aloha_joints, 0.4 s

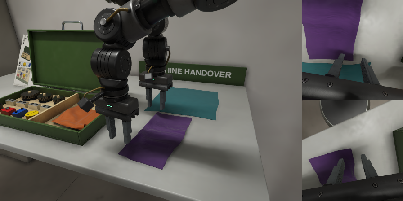R joints 62 -13 -119 86 -66 -25 4, 298 53 51, 0 0 -100, -11 99 0, 41. L joints 72 1 -123 63 -53 -2 -16, 518 79 51, 0 0 -100, -11 99 0, 42. Torso joints 945. Base. Camera -8 -280 367, 73 53 -42, 58 -82 -2
[1.261, 0.012, -2.152, 1.103, -0.921, -0.036, -0.287, 0.38, 1.086, -0.233, -2.081, 1.500, -1.151, -0.440, 0.077, 0.38, 0.945, 0.000, 0.000, 0.000]

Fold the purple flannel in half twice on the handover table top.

[1.252, 0.016, -2.153, 1.090, -0.903, -0.031, -0.301, 0.38, 1.078, -0.231, -2.089, 1.486, -1.138, -0.442, 0.065, 0.38, 0.945, 0.000, 0.000, 0.000]
